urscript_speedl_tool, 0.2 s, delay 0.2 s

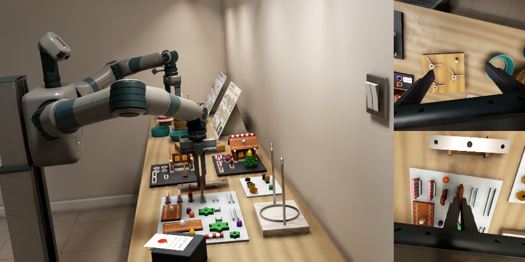R -31 568 1577, 0 100 0, 100 0 1, 7. L -151 418 2323, 0 100 0, -40 0 92, 128. Base. Camera 643, -2 23 97, 100 8 0

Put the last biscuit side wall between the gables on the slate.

speedl(in_tool([0.142, -0.055, -0.091, -0.01, 0.00, 0.63]), a=5) # right
rq_move(240) # right
speedl(in_tool([0.000, 0.000, 0.000, 0.00, 0.00, 0.00]), a=5) # left
rq_move(0) # left
set_base([0.000, 0.000, 0.00])
